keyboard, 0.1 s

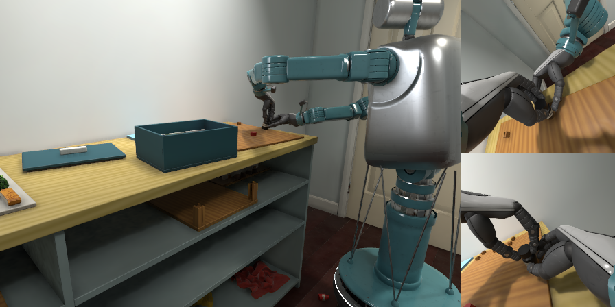R 186 239 1381, -89 37 -28, -30 0 95, 22, tips 15 30 124, 24 67 126, 7 65 125. L 176 208 1374, -1 100 0, -53 0 -85, 18, tips 15 -30 124, 24 -63 125, 6 -64 124. Base. Camera 1068, 1 27 96, 100 -2 0

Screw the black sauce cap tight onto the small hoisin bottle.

R> x2 thumb 0 -2 0 L> r1 x15
